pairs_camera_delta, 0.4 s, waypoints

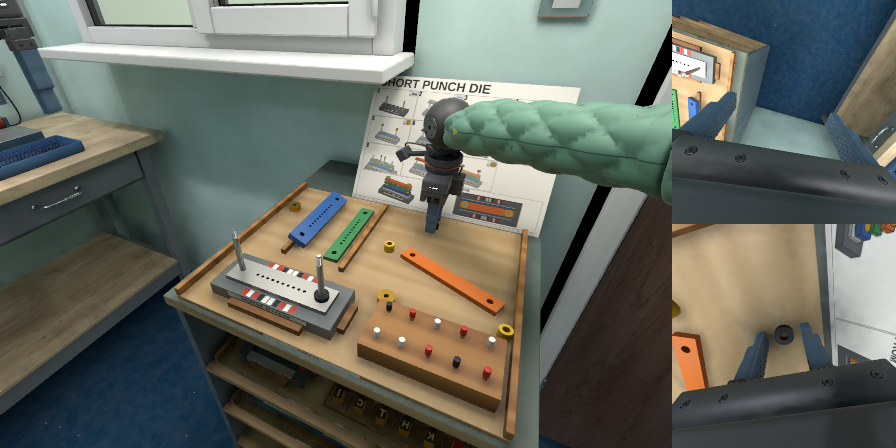R 208 -7 720, 3 83 56, 45 -52 73, 40. L -427 -168 457, 3 83 56, -93 -19 32, 110. Base. Camera 431, -3 -83 -56

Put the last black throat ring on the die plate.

R: position x=+0 y=+0 z=+0 rotation rx=+0.0 ry=+0.5 rz=+0.4 grip=-27 | L: position x=+0 y=+0 z=+1 rotation rx=+0.1 ry=+0.0 rz=+0.0 | base forward=+0 left=+1 turn_left=+0.0
